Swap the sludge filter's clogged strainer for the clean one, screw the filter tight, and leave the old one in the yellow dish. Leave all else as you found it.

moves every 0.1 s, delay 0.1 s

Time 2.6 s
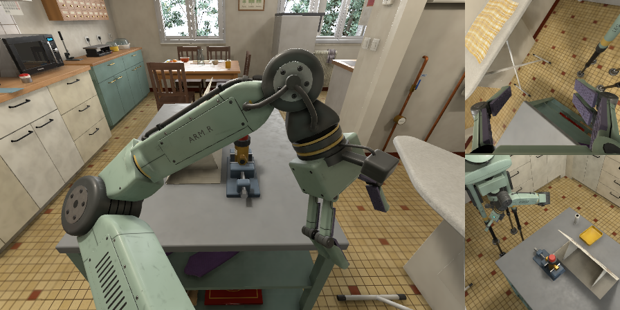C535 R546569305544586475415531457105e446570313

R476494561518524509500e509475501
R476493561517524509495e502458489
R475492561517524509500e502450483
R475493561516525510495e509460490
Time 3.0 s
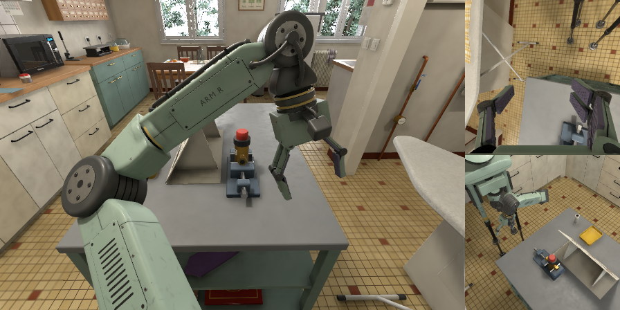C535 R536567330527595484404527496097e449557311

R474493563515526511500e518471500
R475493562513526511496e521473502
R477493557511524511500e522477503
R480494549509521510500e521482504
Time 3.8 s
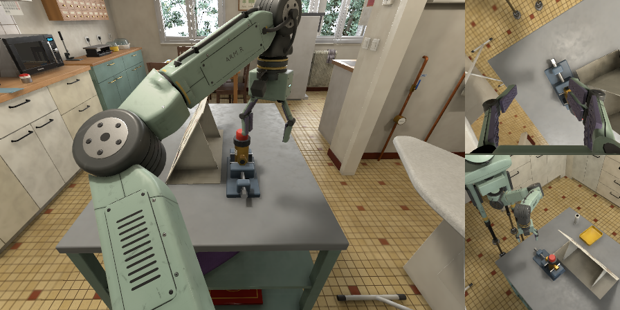C535 R522563365500600499413501549090e461543313

hold
hold
hold
hold
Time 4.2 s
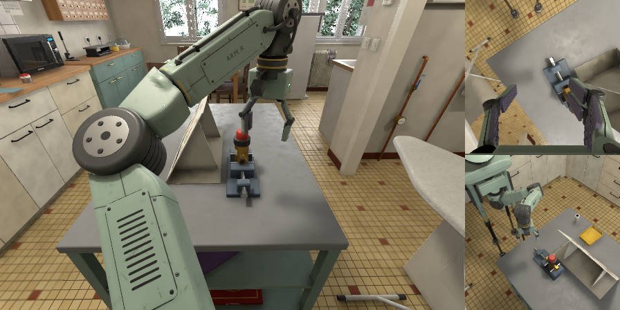C535 R522562366500600500413500549090e462542312

hold
B502500500
B511500500
B526500500
B541500500
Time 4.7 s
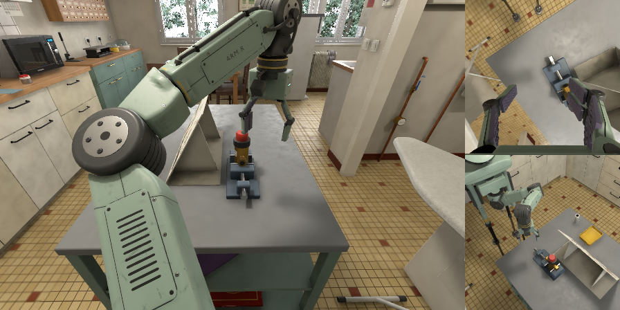C534 R522562366500600501413500549090e462543313

B549500499
B549500499
R500500500 B539500500
B521500500
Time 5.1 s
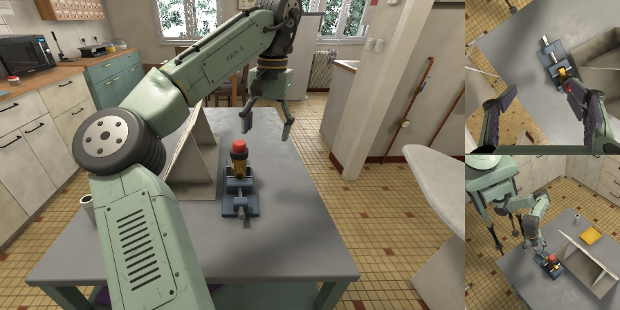C535 R522563365500600500413500549090e462542312

hold
hold
hold
hold
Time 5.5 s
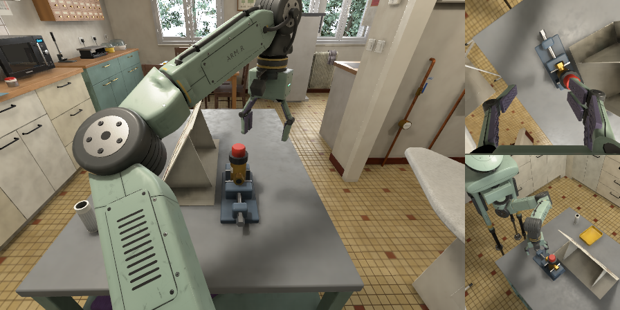C535 R522562366500600500413500549090e462542313

hold
hold
R493503506500505500500
R485507514500512500500e496505501
R476510521500518500500e494508501
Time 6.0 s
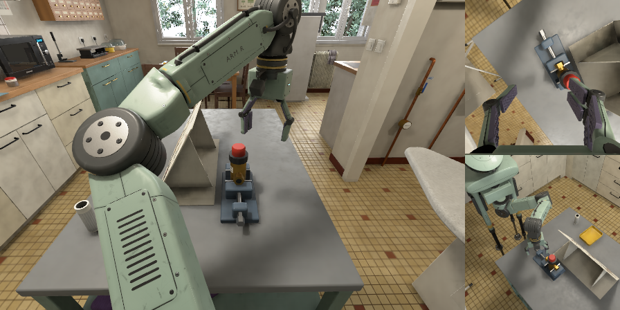C535 R520563367500600500416500554090e461544313

R471512525500522500500e494510502
R472512524500521500500e495510502
R477510520501518500500
R486506513501511500500
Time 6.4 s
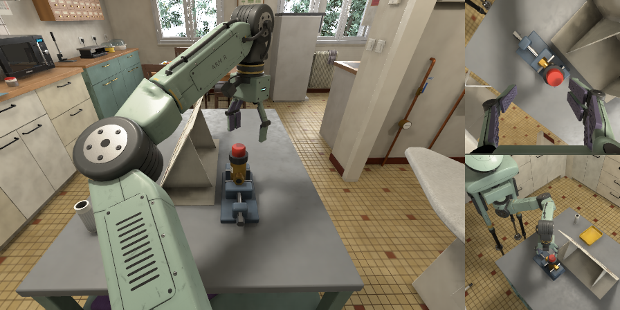C535 R509568377500600499435501576090e459547314

R492503507501506501500
R497501503
R499500501500501500500
hold
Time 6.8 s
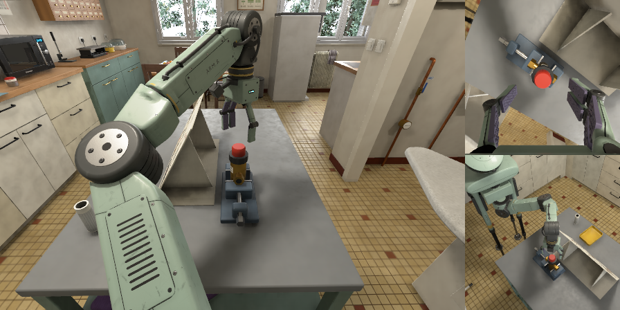C535 R506569380500600500441500581090e459548314

hold
hold
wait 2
R500510500500500500495
R500521500500500500489
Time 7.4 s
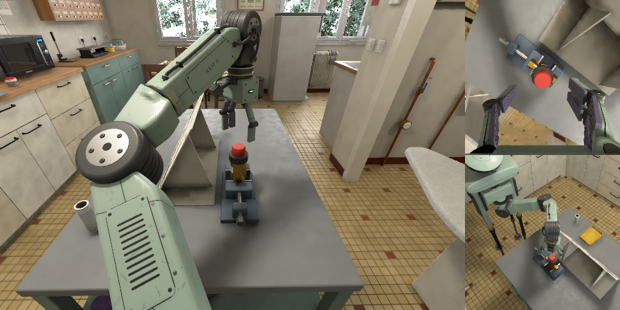C535 R506569380500600500442500581090e459549314

R499529500
R500529500500500500488e488508495
R500529499e489506495
R500527499500500500497e491508497
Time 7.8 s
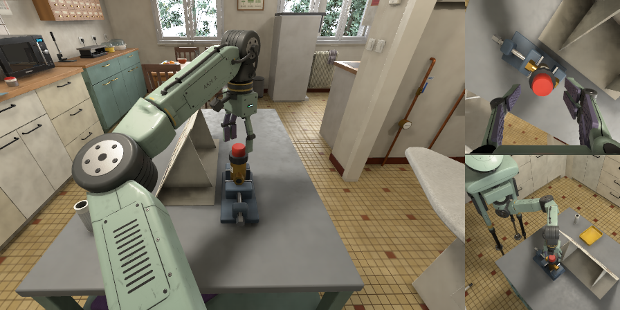C535 R506581380500600500442500581074e454554313

R499520500
R500512501
R500505500
hold
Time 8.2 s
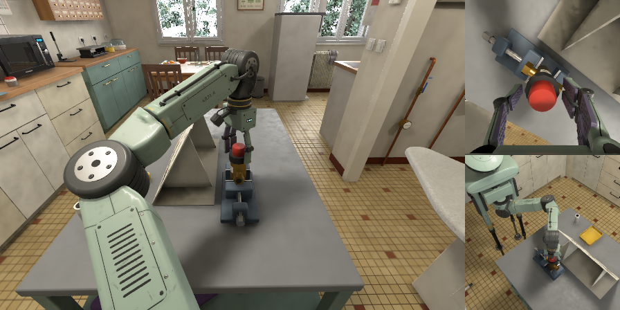C535 R506588380500600500442500581072e452556313

R500500500
R500500500500500500474
hold
hold
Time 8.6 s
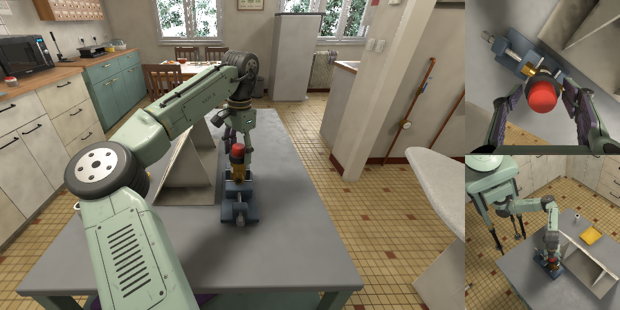C535 R506588380500600500442500581069e452557313

hold
hold
hold
hold
